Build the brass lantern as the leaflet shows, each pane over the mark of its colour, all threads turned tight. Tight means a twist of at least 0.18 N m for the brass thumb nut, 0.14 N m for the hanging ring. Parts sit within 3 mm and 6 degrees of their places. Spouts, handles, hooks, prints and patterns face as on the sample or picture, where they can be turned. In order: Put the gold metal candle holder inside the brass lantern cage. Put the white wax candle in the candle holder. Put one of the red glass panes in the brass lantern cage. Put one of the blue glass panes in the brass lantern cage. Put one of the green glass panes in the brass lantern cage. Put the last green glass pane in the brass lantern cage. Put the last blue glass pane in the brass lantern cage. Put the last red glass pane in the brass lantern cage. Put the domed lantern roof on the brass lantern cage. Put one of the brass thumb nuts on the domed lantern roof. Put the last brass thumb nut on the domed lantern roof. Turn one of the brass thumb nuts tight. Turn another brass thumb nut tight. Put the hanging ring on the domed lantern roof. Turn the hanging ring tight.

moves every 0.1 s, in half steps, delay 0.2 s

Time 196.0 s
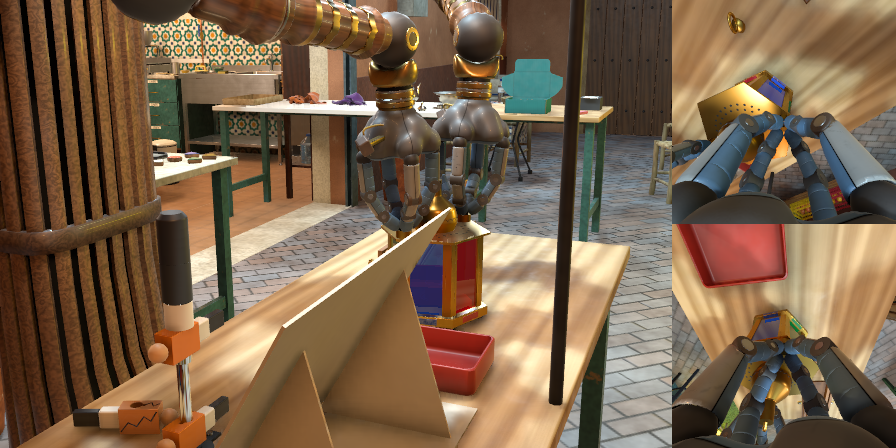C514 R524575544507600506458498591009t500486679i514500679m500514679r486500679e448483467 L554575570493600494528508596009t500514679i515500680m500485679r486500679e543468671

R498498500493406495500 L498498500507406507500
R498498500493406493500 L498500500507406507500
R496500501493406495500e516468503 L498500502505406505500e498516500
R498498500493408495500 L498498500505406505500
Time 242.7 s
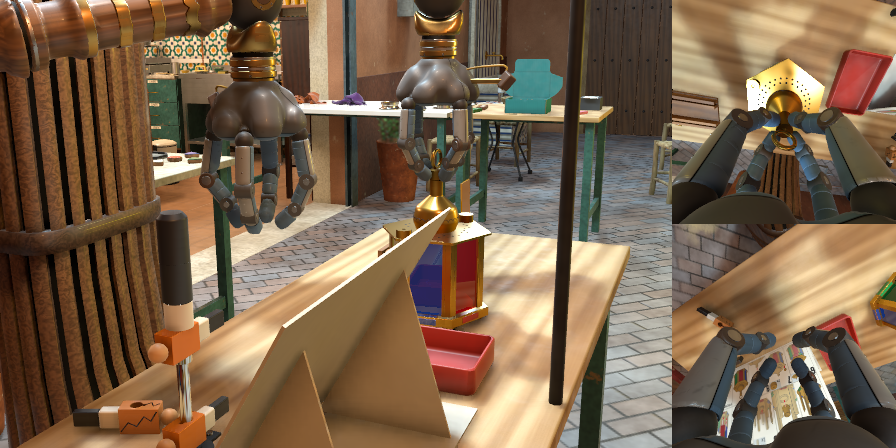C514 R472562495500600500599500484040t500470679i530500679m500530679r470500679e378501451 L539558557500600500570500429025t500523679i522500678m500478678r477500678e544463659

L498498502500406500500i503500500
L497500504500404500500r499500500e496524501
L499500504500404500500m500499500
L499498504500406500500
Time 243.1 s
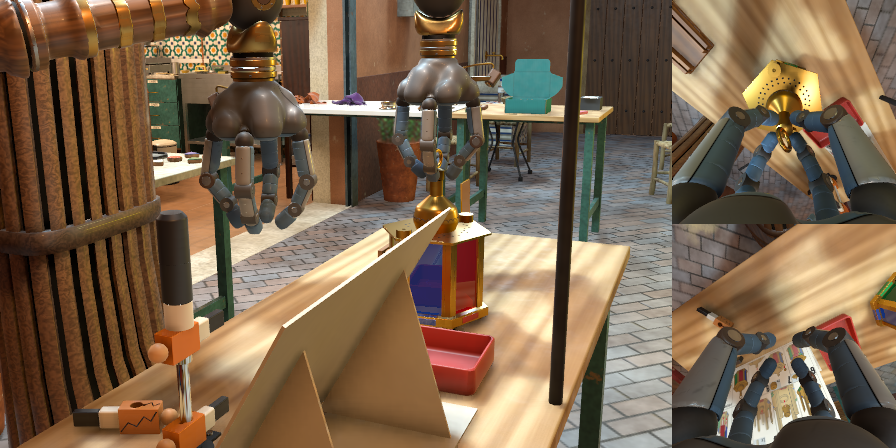C514 R472562495500600500599500484040t500470679i530500679m500530679r470500679e378501451 L539558557500600500599500484030t500526679i525500679m500476678r475500679e544467659

L500498502500406500500m500499501e496522499
L498500502500406500500
L498498502500406500500
L500498502500404500500e494524499
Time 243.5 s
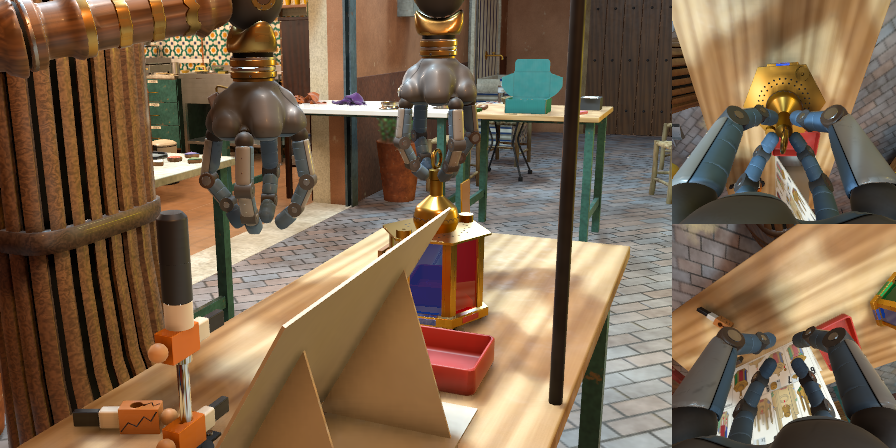C514 R472562495500600500599500484040t500470679i530500679m500530679r470500679e378501451 L539558557500600500585500553031t500526679i525500679m500475679r475500679e543472660

L499500504500404500500
L497498504500406500500
L497500504500404500500e491530496
L500500502500402500500
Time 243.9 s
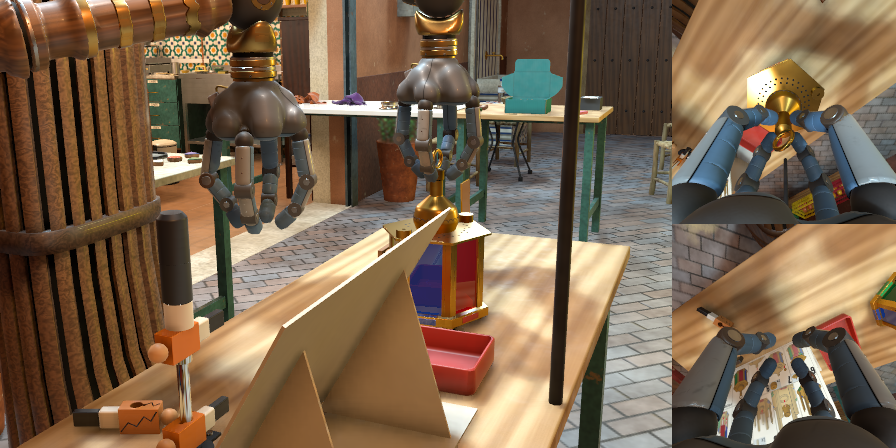C514 R472562495500600500599500484040t500470679i530500679m500530679r470500679e378501451 L539558557500600500529500596031t500526679i525500679m500475679r475500679e541478661

L500498502500400500500e491530496
L498498502500400500500
L498498502500402500500e489532496
L497500504500402500500
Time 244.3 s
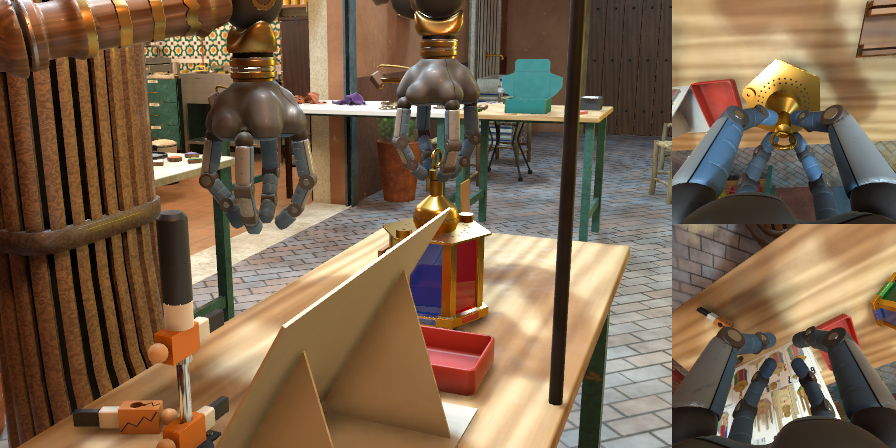C514 R472562495500600500599500484040t500470679i530500679m500530679r470500679e378501451 L539557556500600500447500585031t500526679i525500679m500475679r475500679e539485661

L499498504500400500500
L499500504500400500500e485536495
L500500502500402498500
L500498502500402498500e483536493
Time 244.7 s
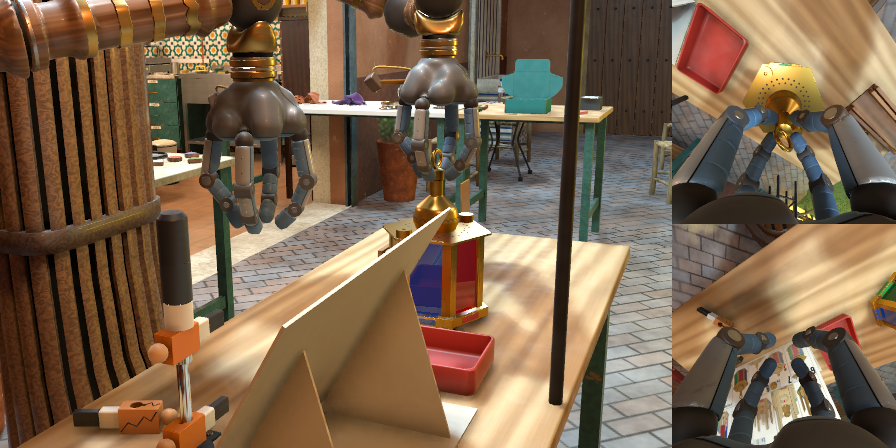C514 R472562495500600500599500484040t500470679i530500679m500530679r470500679e378501451 L539558557500600500406500535031t500526679i525500679m500475679r475500679e536493661

L497500504500402500500
L497498504500402500500e479538492
L498500502500400500500
L500500502500398498500e476540487
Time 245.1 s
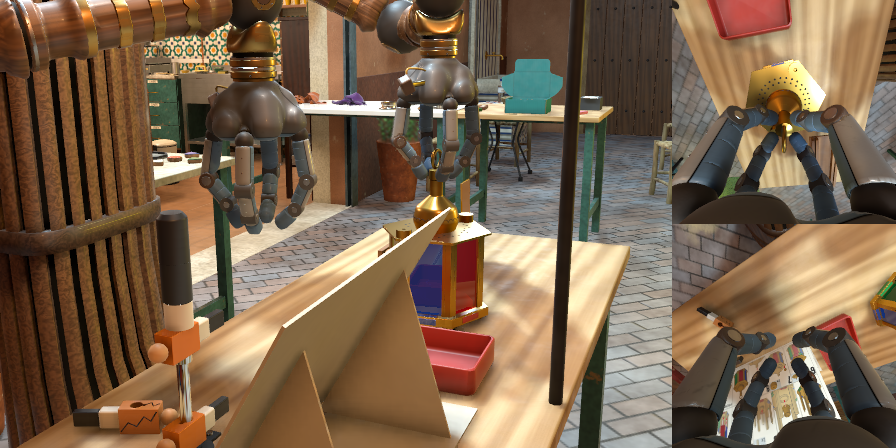C514 R472562495500600500599500484040t500470679i530500679m500530679r470500679e378501451 L539557557500600500412500453031t500526679i525500679m500475679r475500679e531502660

L498500502500402498500
L499498504500434498500
L497498504500472500500
L500498502498492500500e502496498
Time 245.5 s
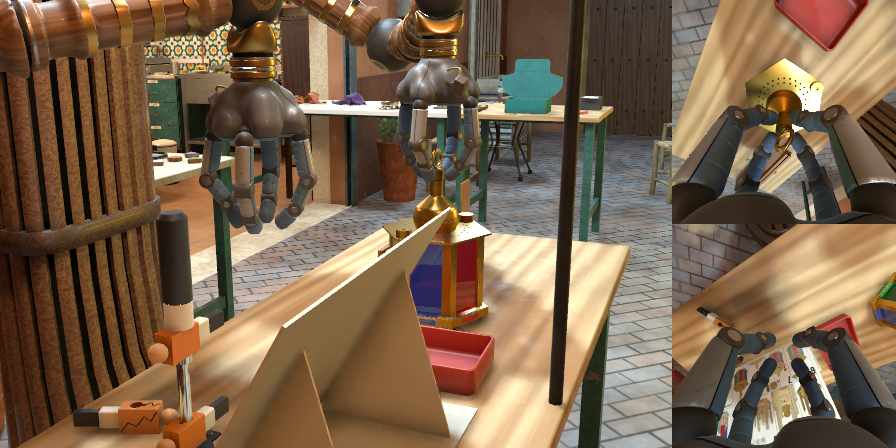C514 R472562495500600500599500484040t500470679i530500679m500530679r470500679e378501451 L539558557500600500453500412031t500526679i525500679m500475679r475500679e526510658

hold
L499498504
hold
Lt500498500i498500500m500503500r502500500
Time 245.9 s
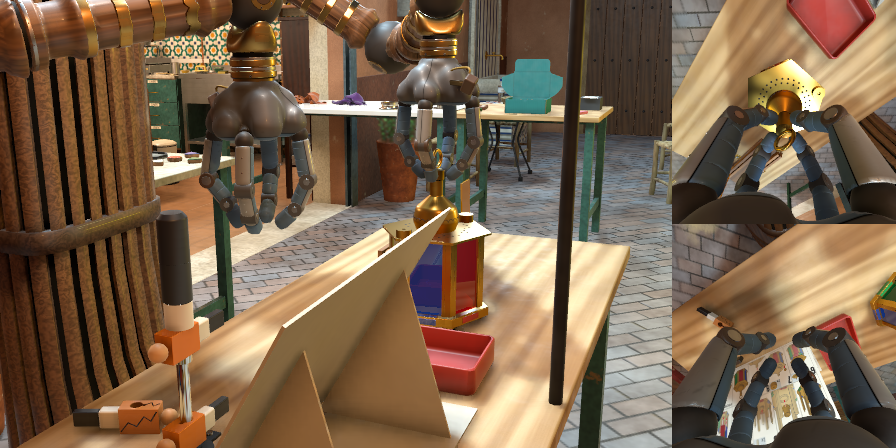C514 R472562495500600500599500484040t500470679i530500679m500530679r470500679e378501451 L539558557500600500454500411031t500526679i525500679m500475679r475500679e526510658

L498500502500502500500t500495500i496500500m500505500r504500500
Li496500500m500506500r504500500
L499498504500502500500t500495500i495500500m500506500r505500500
L499498504500504500500t500495500i495500500m500501499r505500500
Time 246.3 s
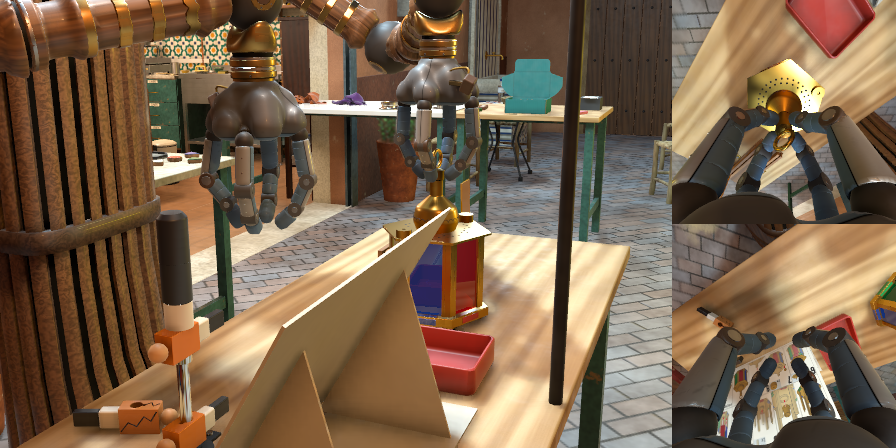C514 R472562495500600500599500484040t500470679i530500679m500530679r470500679e378501451 L539558556500600500453500412023t500522679i523500679m500478680r478500679e526510658

L499498504500504500500t500498499i498499499m500504498r502500499
L499500504500508500500t500494496i492499495m500511494r508500495
L499500504500542500500t500490493i485500491m500518490r515500491
L499498504500582500500t500488493i483500490m500520489r517500490e525462507
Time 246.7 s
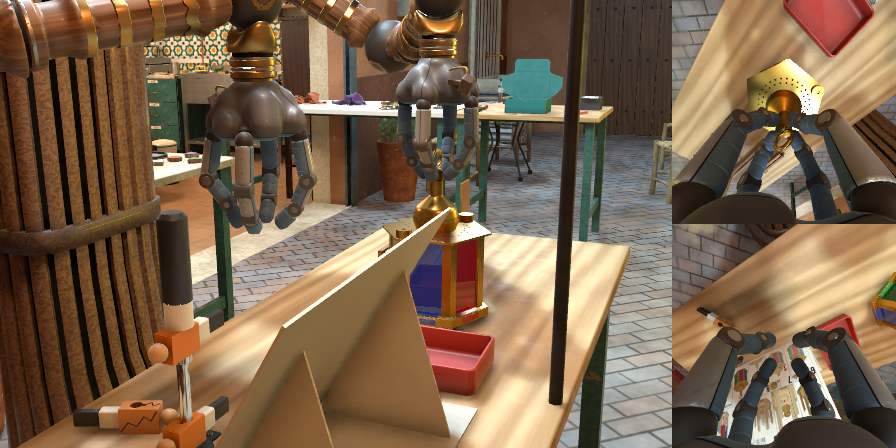C514 R472562495500600500599500484040t500470679i530500679m500530679r470500679e378501451 L539558556500600500450500413021t500520679i521500679m500480679r480500679e526510658

L499498504500600500500
L499496504500602500500m500518490e527454507
L498496502500600500500
L498496502500600500500r515500492e522456504
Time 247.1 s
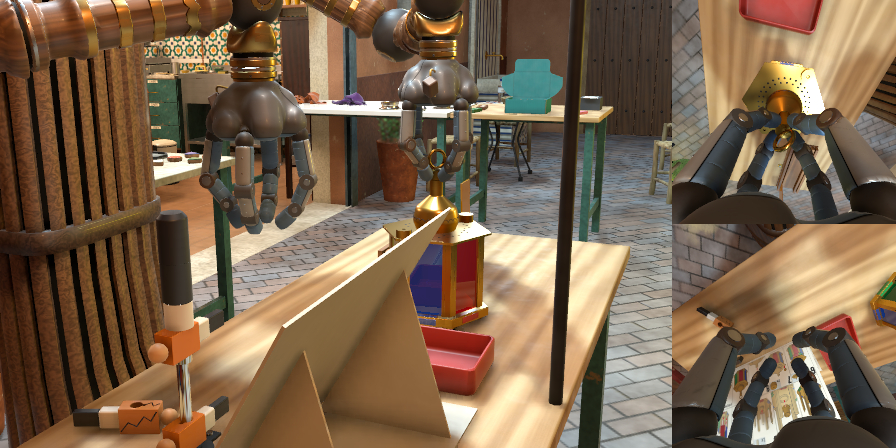C514 R472562495500600500599500484040t500470679i530500679m500530679r470500679e378501451 L539558557500600500407500465019t500520678i520501678m501481679r481500678e531501660

L499496504500600500500
L499496504500600502500e520458502
L499496504500600502500
L497496504500600500500e516460499
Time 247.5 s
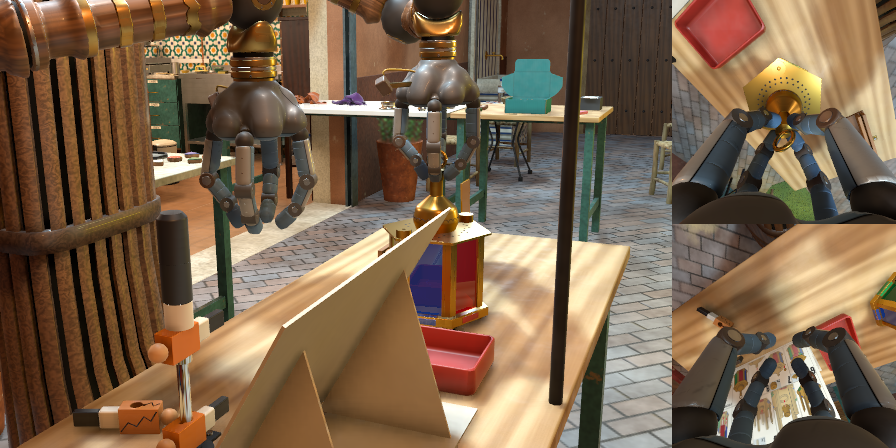C514 R472562495500600500599500484040t500470679i530500679m500530679r470500679e378501451 L539558557500600500412500547019t500520678i520501678m501481679r481500678e536492661

L497496504500600500500
L497496504500600500500e515462497
L497496504500598500500
L497496504500598500500
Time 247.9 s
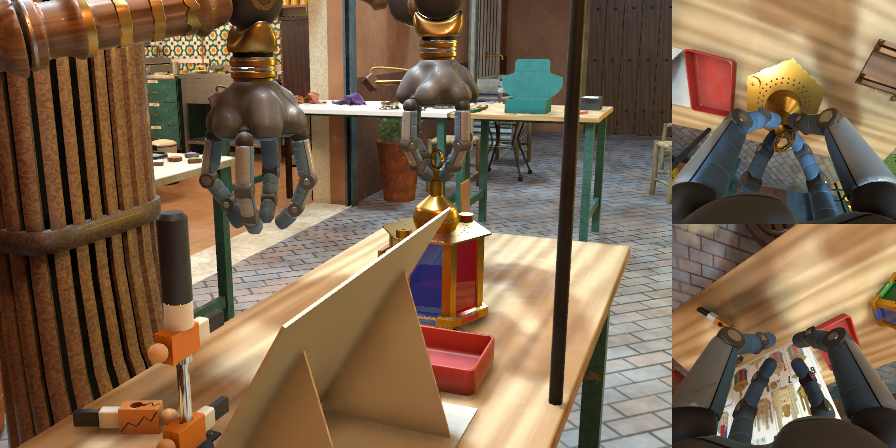C514 R472562495500600500599500484040t500470679i530500679m500530679r470500679e378501451 L539558556501600500468500595019t500519678i520500678m500481679r481500678e539484661

L499496504500598502500e509468494
L499496504500596500500
L497496504500594500500e509468494
L497496504500596500500
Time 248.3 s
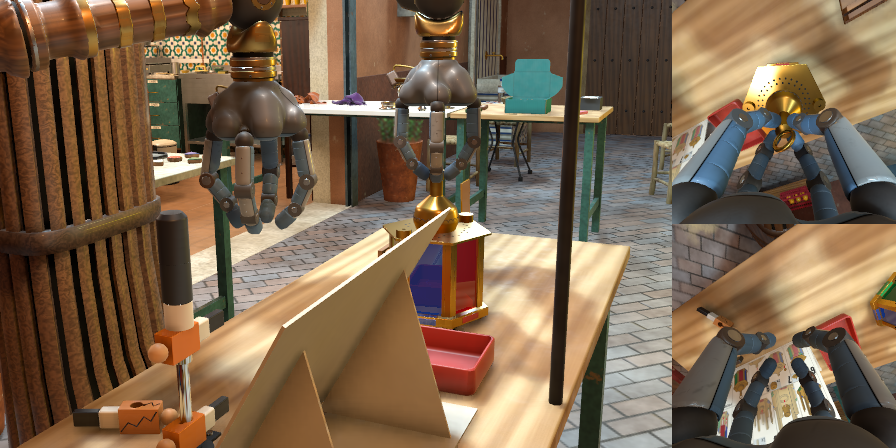C514 R472562495500600500599500484040t500470679i530500679m500530679r470500679e378501451 L539558556500600500540500592019t500520678i520500678m500481679r481500678e541477661

L499496504500596500500
L499496504500596500500e506476491
L499496504500596500500
L499496504500596500500e506474491
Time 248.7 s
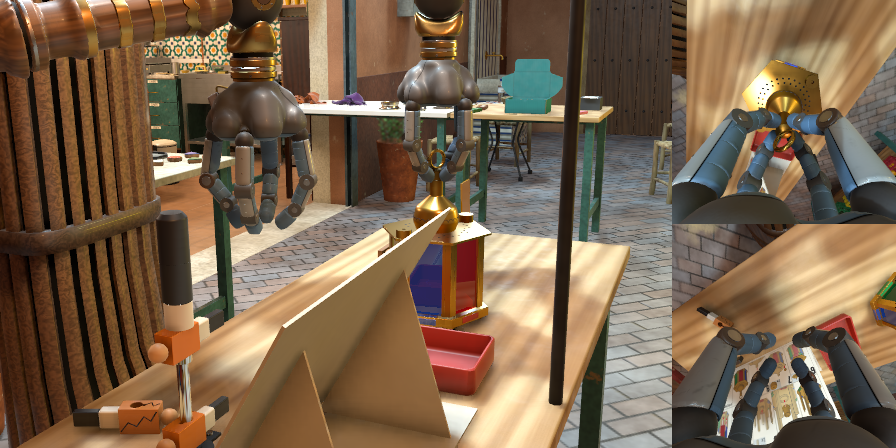C514 R472562495500600500599500484040t500470679i530500679m500530679r470500679e378501451 L539558556500600500591500542019t500520678i520501678m500481679r481500678e543472660

L499496504500594500500
L499498504500594500500e505476495
L499496504500596500500
L499496504500596498500
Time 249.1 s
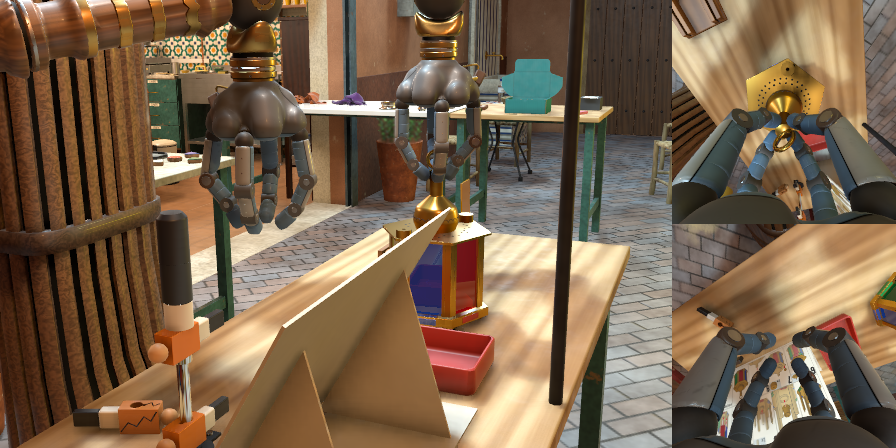C514 R472562495500600500599500484040t500470679i530500679m500530679r470500679e378501451 L539558556500600500598500481019t500520678i520501678m500481679r481500678e544466659

L499496504498596500500e503478494
L499496504498596500500
L499498504500594500500
L499496504500566500500
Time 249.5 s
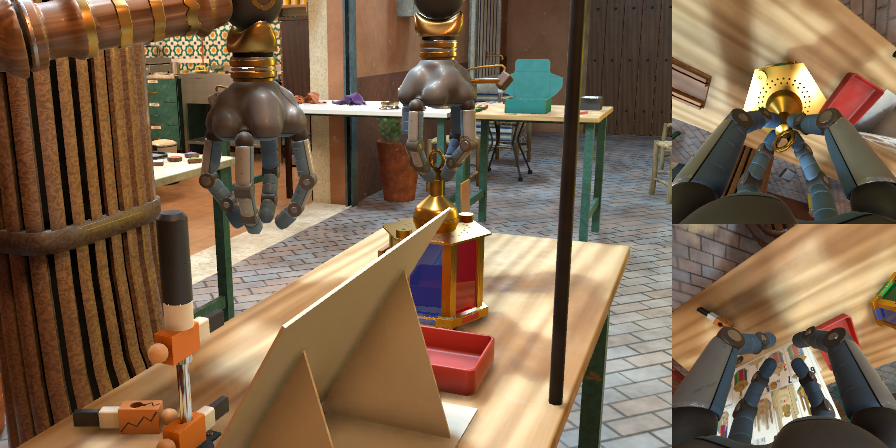C514 R472562495500600500599500484040t500470679i530500679m500530679r470500679e378501451 L539558556500600500560500420019t500520678i520501678m500481679r481500678e545462658

L499496504500528500500
hold
hold
Lt500492496i490500495m500511494r511500494
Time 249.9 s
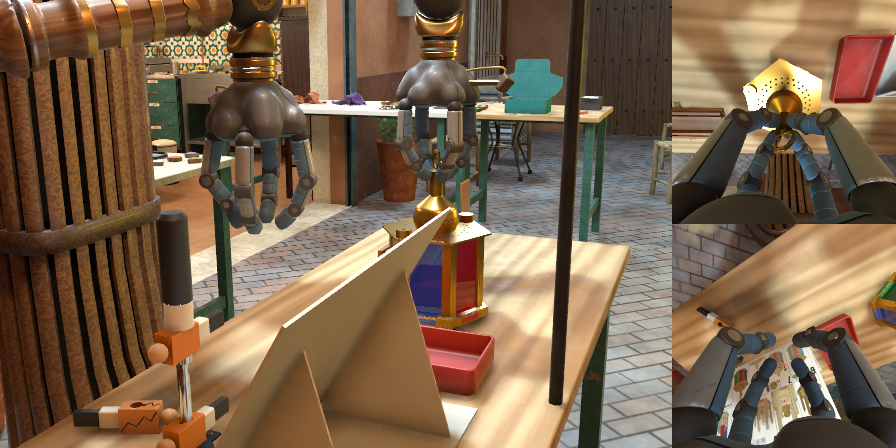C514 R472562495500600500599500484040t500470679i530500679m500530679r470500679e378501451 L539558557500600500534500406019t500520678i520501678m500481679r481500678e545461658

L499496504500498500500t500498499i498500499m500503499r503500499
L500498502500496500500t500501500i501500500m500499500r499500500
L502498502500488498500t500501500i501500500m500499500r499500500
L502498502500456498500t500502499i502500499m500498499r498500499e499506494
L500498502500422500500t500502499m500498499r498500499
L499498504498406500500t500502500m500498500e498516502
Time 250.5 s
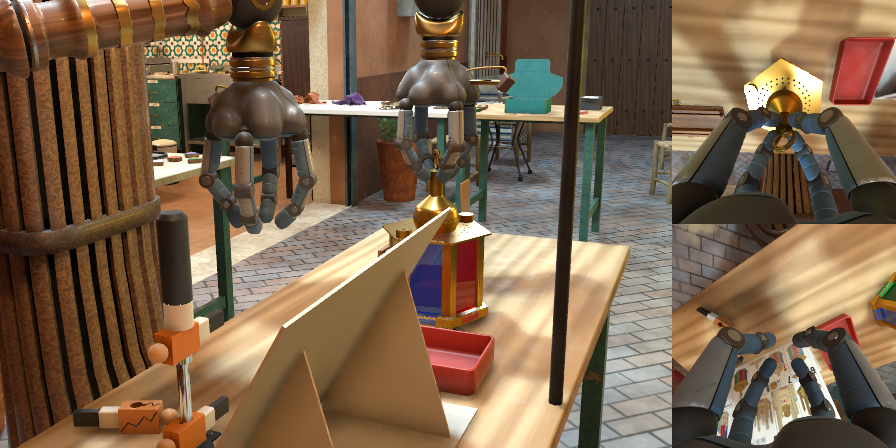C514 R472562495500600500599500484040t500470679i530500679m500530679r470500679e378501451 L540558557500600500548500412024t500522679i521501678m500479679r478500679e545461657

L497500504498404500500r499501500
L497500504500406500500
L498500502500406500500e496520497
L500498502500406500500i501499501m500498500
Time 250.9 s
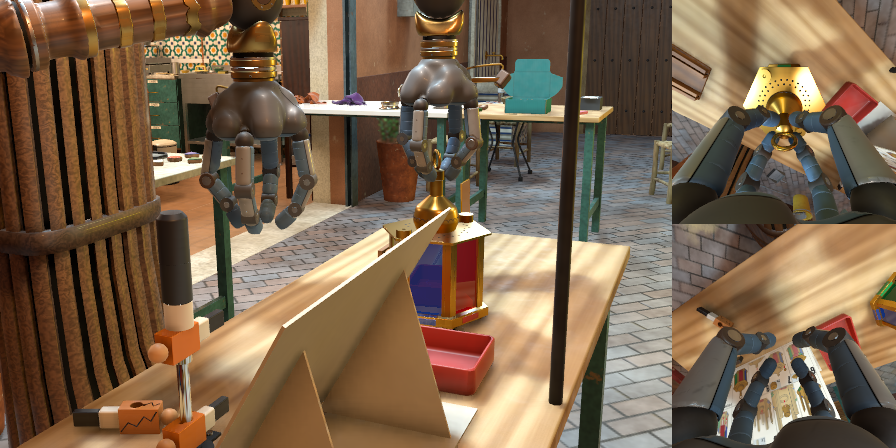C514 R472562495500600500599500484040t500470679i530500679m500530679r470500679e378501451 L539558557500600500594500465027t500524678i523501677m501477679r476500678e544466659

L497498504500406500500t500501500i502499501r499500501
L497500504500404500500e496522499
L500498502500404500500
L500498502500406500500i501500501
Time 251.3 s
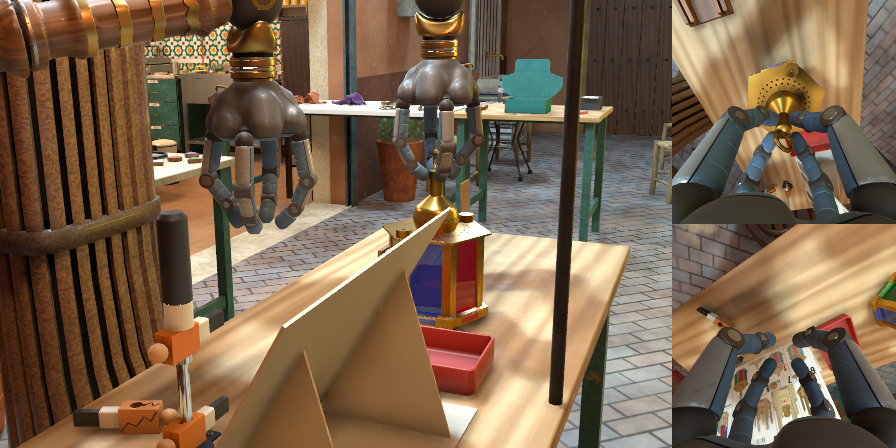C514 R472562495500600500599500484040t500470679i530500679m500530679r470500679e378501451 L539558557500600500596500527029t500524678i524500678m501475679r475501679e543470660

L499498504500406500500e494526499
L497500504500406500500r500499500
L500500502500404498500e492526497
L498498502500402500500
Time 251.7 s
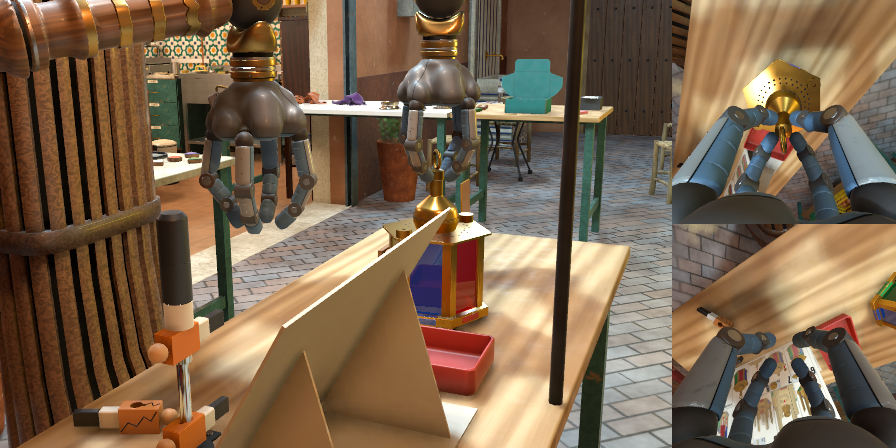C514 R472562495500600500599500484040t500470679i530500679m500530679r470500679e378501451 L540558557500600500547500588030t500525678i525500679m501475679r475500679e542475661

L498498502500402500500e490532498
L497500504500402500500
L500498502500402500500e490530498
L500500502500402500500
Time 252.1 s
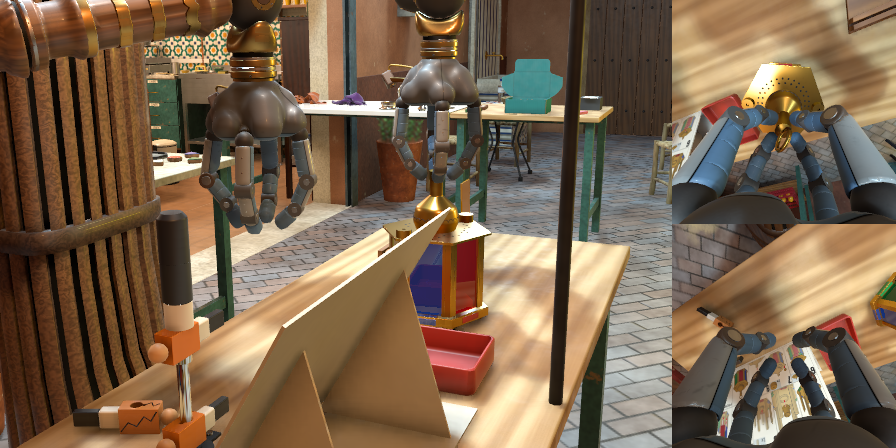C514 R472562495500600500599500484040t500470679i530500679m500530679r470500679e378501451 L539558557500600500474500597030t500525678i525500679m501475679r475500679e540482661

L500498502500400498500e489532496
L497500504500400498500
L497498504500402500500e485536495
L499500504498402500500
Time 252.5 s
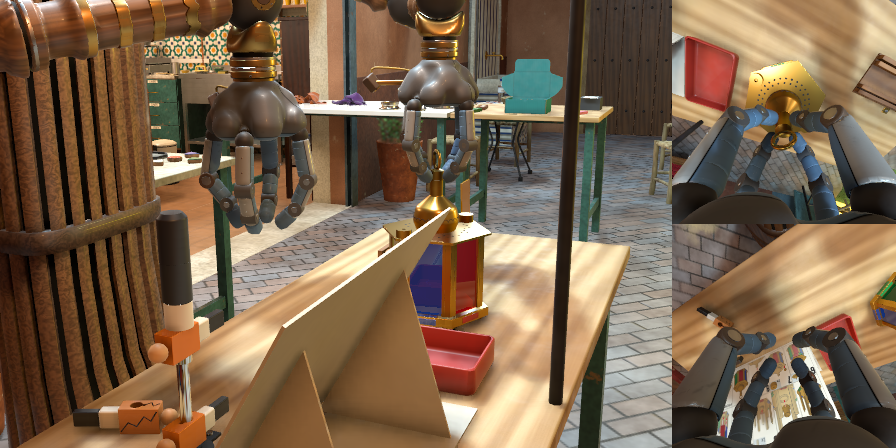C514 R472562495500600500599500484040t500470679i530500679m500530679r470500679e378501451 L540558557500600501415500553030t500525678i525500679m501475679r475500679e537490661

L499500504498400498500e483536495
L498500502500400498500
L498498502500402500500e482536488
L498498502500402500500
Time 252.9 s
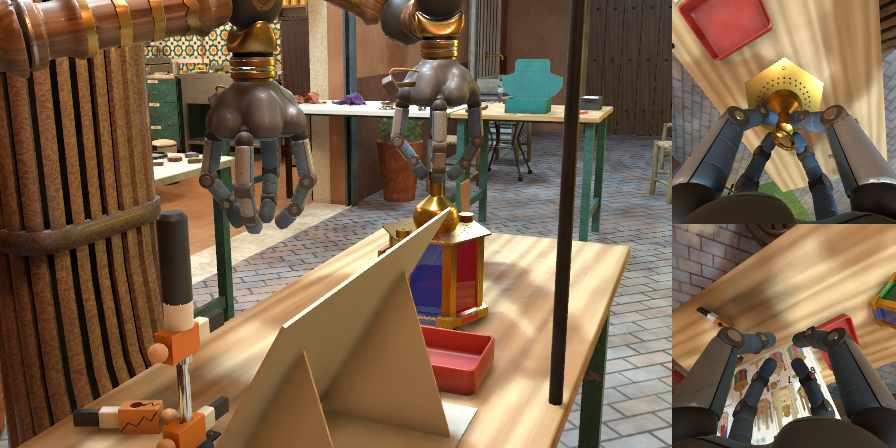C514 R472562495500600500599500484040t500470679i530500679m500530679r470500679e378501451 L540558557500600500401500490030t500525678i525500679m501475679r475500679e533498660

L500498502500400498500e478540488
L497500504500402498500
L497500504500432500500
L500498502498470500500e495508495
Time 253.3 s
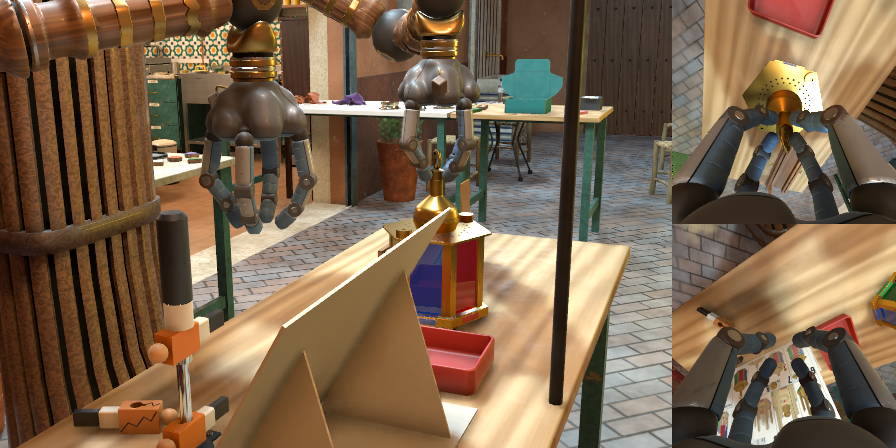C514 R472562495500600500599500484040t500470679i530500679m500530679r470500679e378501451 L540558556500600500434500424030t500525678i525500679m501475679r475500679e528508658

L501498504
hold
hold
L498498502
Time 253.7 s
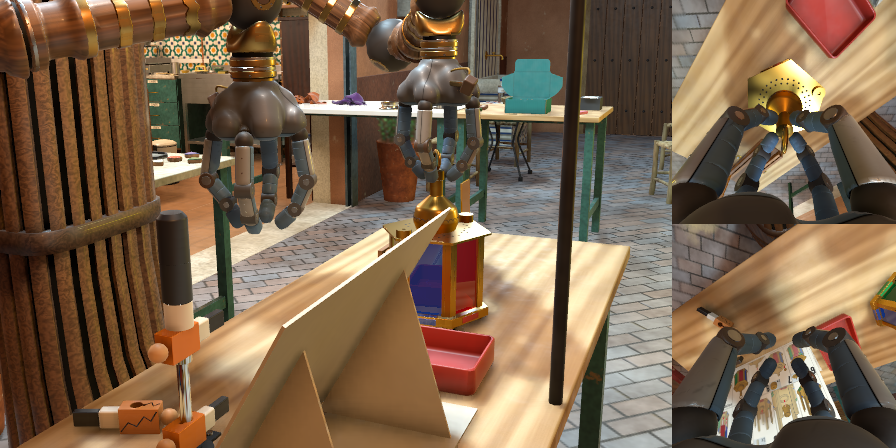C514 R472562495500600500599500484040t500470679i530500679m500530679r470500679e378501451 L540558557500600500453500412030t500525678i525500679m501475679r475500679e527509658

hold
hold
Lt500496501i494500500m499505500r505500500
L499498504500502500500
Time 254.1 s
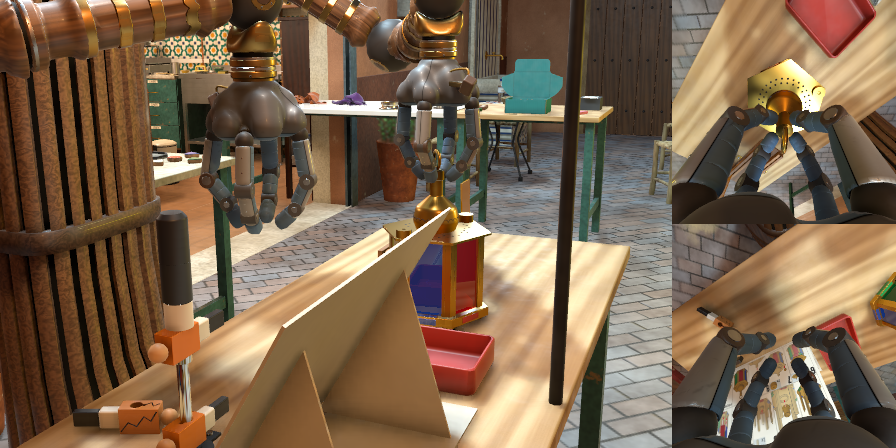C514 R472562495500600500599500484040t500470679i530500679m500530679r470500679e378501451 L539558556500600500453500412030t500525679i525500679m500475679r475500679e527509658

Lt500495500i494500500m500506500r506500500
L500498502500502500500t500499499i494500499m500506499r503500499
L500500502500504500500t500497499i497500499m500502499
L499500504500512500500t500492496i489500494m500510494r512500494
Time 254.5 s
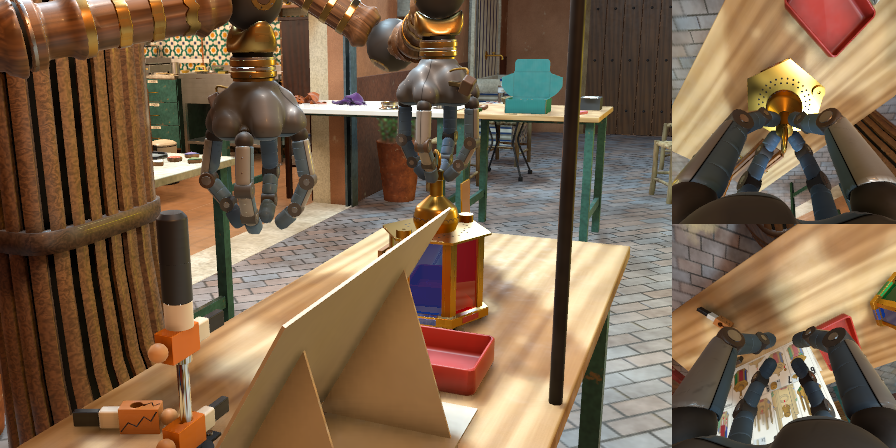C514 R472562495500600500599500484040t500470679i530500679m500530679r470500679e378501451 L539558556500600500452500412022t500522680i520500680m500480680r479500680e527509658

L499500504500546500500t500486493i481500489m501518489r520500489
L500498502500584500500t500483490i476500485m501523486r525500485e523460506
L499498504500600500500
L499498504500600500500t500484491m500522487e526454505
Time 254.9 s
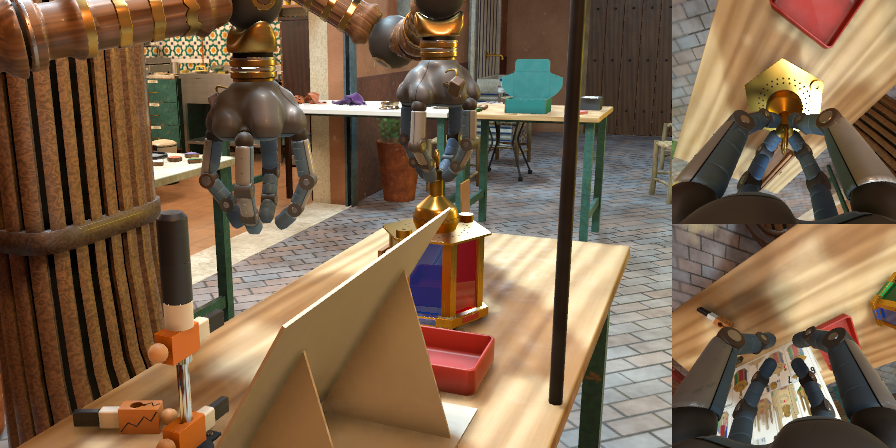C514 R472562495500600500599500484040t500470679i530500679m500530679r470500679e378501451 L539558556500600500425500434019t500520679i519500679m500481678r480499679e530505659

L499496504500600500500m499522487
L499496504500600502500e522456502
L499496504500600502500
L499496504500600500500e518458499
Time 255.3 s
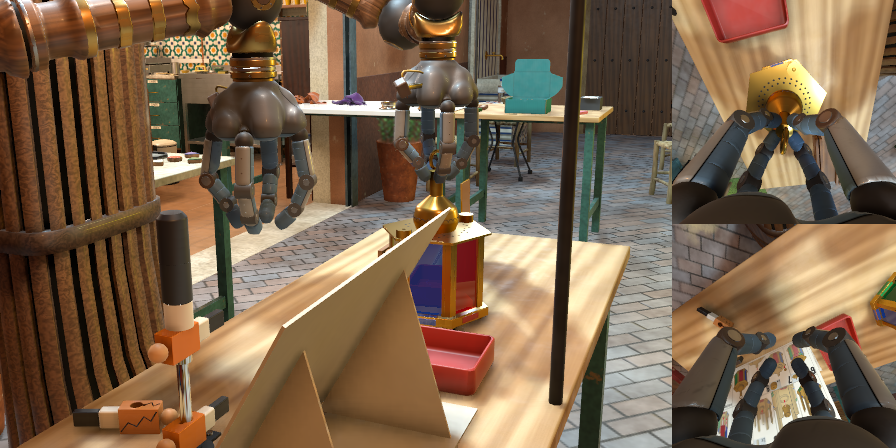C514 R472562495500600500599500484040t500470679i530500679m500530679r470500679e378501451 L539558556500600500400500504018t500519678i519501679m501481678r481499678e534495661

L499496504500600500500
L499496504500600500500e517460497
L499496504500600500500
L499496504500600500500
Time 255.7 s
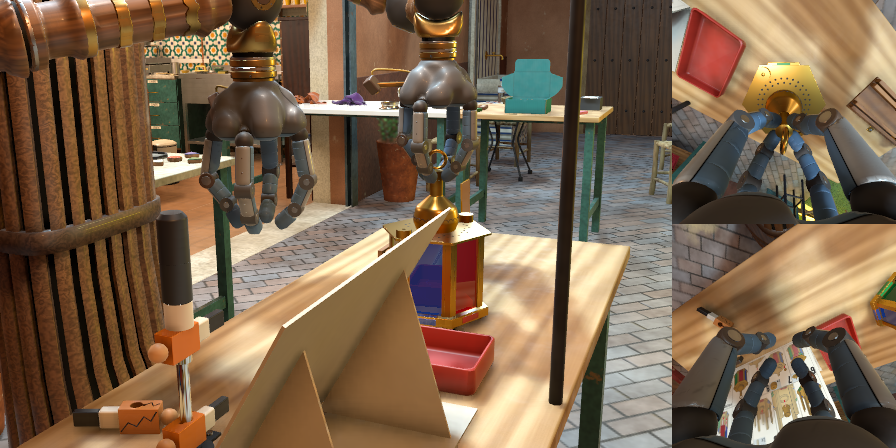C514 R472562495500600500599500484040t500470679i530500679m500530679r470500679e378501451 L539558556501600500437500578018t500519678i519501679m501481678r481499678e538487661

L499496504500598500500m498522487r523502487e512466492
L499496504500596500500
L499498504500596500500e510468490
L501496504500596500500
